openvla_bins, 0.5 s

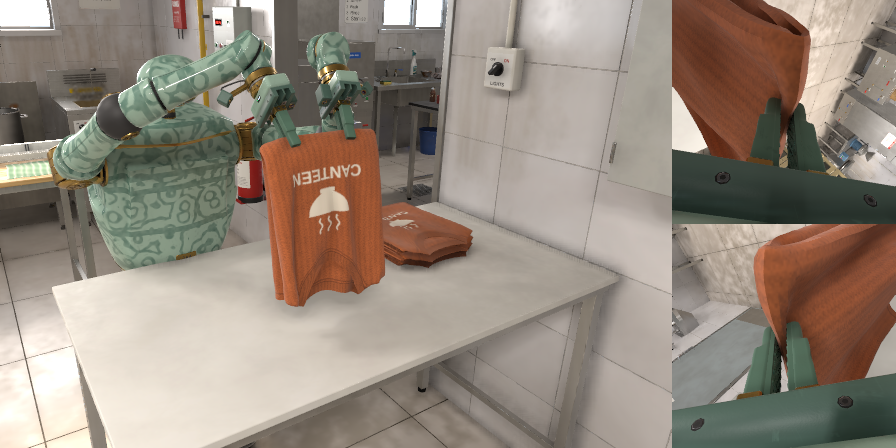R -83 -156 1059, 43 88 -21, -37 39 84, 7. L 25 -178 1118, 20 92 -34, 38 -39 -84, 8. Base. Camera 652, 2 -93 -36

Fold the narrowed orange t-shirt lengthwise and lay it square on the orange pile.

145 123 130 122 148 133 16 149 126 122 122 148 132 17 128 128 128
